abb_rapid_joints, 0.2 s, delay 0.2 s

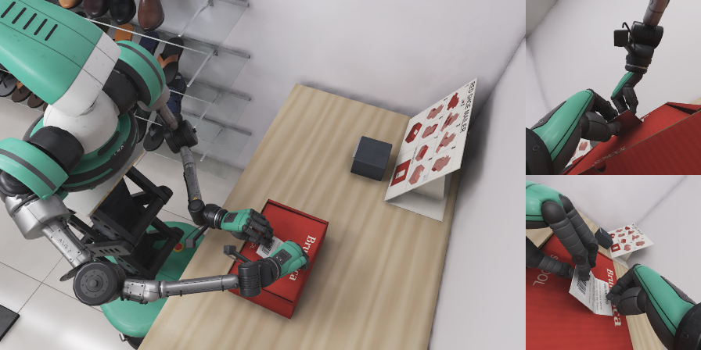R joints 72 24 -68 61 106 -46 -58, 646 -10 897, 19 28 -94, 30 90 33, 0, tips 11 51 119, 19 48 124, 1 51 125, -12 51 122, -28 53 109. L joints 19 12 -49 99 -80 -51 89, 561 0 917, 90 1 -44, -44 -1 -90, 0, tips 16 -41 124, 22 -52 125, 5 -53 125, -12 -53 121, -28 -50 109. Torso joints 251. Base. Camera 774 -507 1952, -25 55 -80, 91 42 1
T_ROB_R: MoveAbsJ [72.5,24.3,-67.8,60.7,106.1,-45.9,-57.6], vmax, fine, tool0;
T_ROB_R: g_MoveTo 0.0;
T_ROB_R: Set_thumb [11.4,51.4,119.3];
T_ROB_R: Set_index [18.8,48.2,124.2];
T_ROB_R: Set_middle [1.4,50.7,124.7];
T_ROB_R: Set_ring [-12.3,51.1,122.0];
T_ROB_R: Set_little [-27.8,53.0,109.5];
T_ROB_L: MoveAbsJ [19.3,12.3,-49.4,99.5,-79.7,-50.7,88.6], vmax, fine, tool0;
T_ROB_L: g_MoveTo 0.0;
T_ROB_L: Set_thumb [15.8,-41.1,123.7];
T_ROB_L: Set_index [21.6,-52.2,124.9];
T_ROB_L: Set_middle [4.7,-53.0,124.7];
T_ROB_L: Set_ring [-12.2,-52.9,120.6];
T_ROB_L: Set_little [-27.9,-50.0,108.8];
Set_torso [251.3];
Set_base [0.0,0.0,0.0];

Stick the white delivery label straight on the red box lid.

T_ROB_R: MoveAbsJ [72.3,24.0,-67.7,60.1,106.0,-45.9,-57.9], vmax, fine, tool0;
T_ROB_R: Set_thumb [18.2,72.0,107.2];
T_ROB_R: Set_index [20.1,32.9,117.1];
T_ROB_R: Set_middle [4.5,40.9,119.5];
T_ROB_R: Set_ring [-12.1,51.5,122.0];
T_ROB_R: Set_little [-27.6,52.9,108.7];
T_ROB_L: MoveAbsJ [19.3,12.3,-49.4,99.6,-79.6,-50.7,88.6], vmax, fine, tool0;
T_ROB_L: Set_thumb [17.3,-49.5,120.7];
T_ROB_L: Set_index [20.6,-46.5,122.8];
T_ROB_L: Set_middle [4.4,-50.0,123.4];
T_ROB_L: Set_ring [-12.2,-52.5,120.6];
T_ROB_L: Set_little [-27.9,-49.9,108.8];
